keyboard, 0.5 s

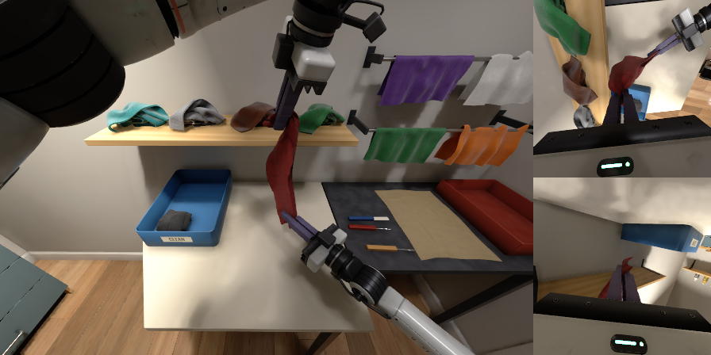R 62 431 368, -63 0 77, -77 1 -63, 4. L 28 146 391, -21 91 37, 14 40 -90, 6. Base. Head 0 38. Camera 575, 0 61 79, 100 0 0

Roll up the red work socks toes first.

R> d7 r1 x1 L> d18 f1 s14 k4 q6 l13 x2
